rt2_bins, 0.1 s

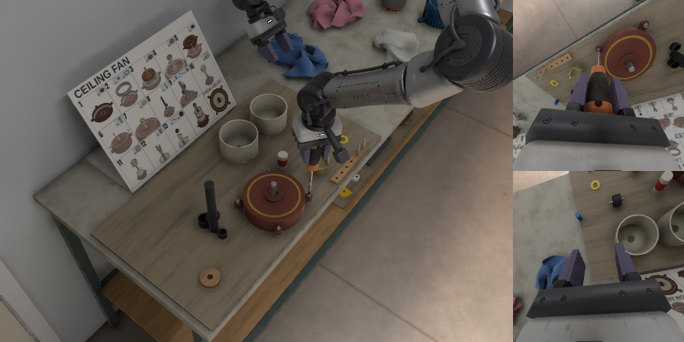R 211 5 179, -33 58 -75, 87 50 0, 50. L 261 393 204, 0 1 -100, 100 -6 0, 33. Base. Camera 615 1105 1105, -19 -60 -78, -96 30 0

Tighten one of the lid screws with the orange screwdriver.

0 128 128 128 128 128 128 120 128 128 128 128 128 88 255 128 128 128
